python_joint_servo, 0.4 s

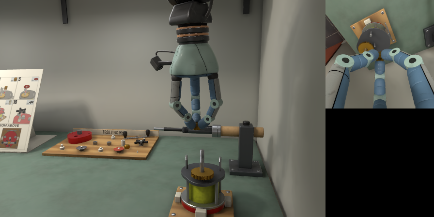R joints 21 21 100 4 48 15, 454 -185 177, 4 -3 -100, 78 -62 5, 6, tips 0 -11 147, 10 5 147, -10 6 146. Torso joints 248. Base. Camera -31 -373 309, 86 47 -20, 47 -88 -3
arm.servo_j([0.375, 0.363, 1.747, 0.063, 0.836, 0.260])
arm.gripper.move(0.006)
arm.move_thumb(0.000, -0.011, 0.147)
arm.move_index(0.010, 0.005, 0.147)
arm.move_middle(-0.010, 0.006, 0.146)
torso.move(0.248)
base.move(0.000, 0.000, 0.000)

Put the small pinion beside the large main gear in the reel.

arm.servo_j([0.412, 0.452, 1.763, 0.084, 0.776, 0.266])
arm.gripper.move(0.000)
arm.move_thumb(0.000, 0.000, 0.140)
arm.move_index(-0.004, -0.003, 0.139)
arm.move_middle(0.002, -0.002, 0.139)
